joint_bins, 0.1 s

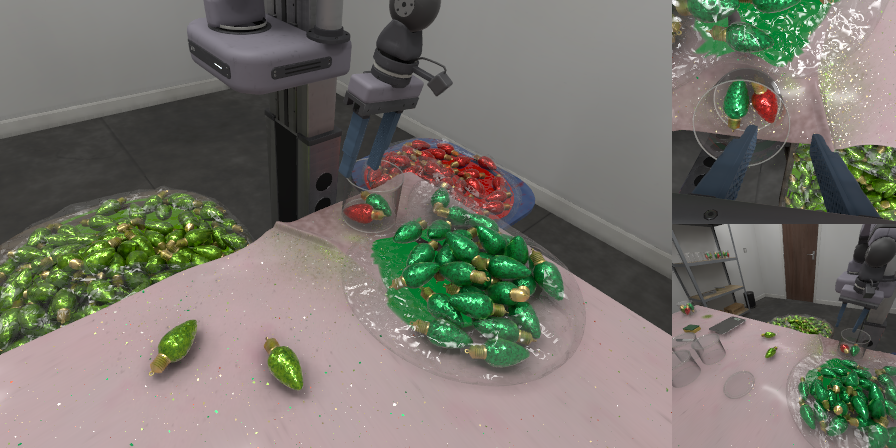R joints -98 35 106 -10 48 15, 38 381 143, 14 -12 -98, 99 2 14, 60. Torso joints 803. Camera 485 831 535, -51 -57 -65, -78 62 6

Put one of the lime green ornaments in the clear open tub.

139 128 128 125 125 131 119 128
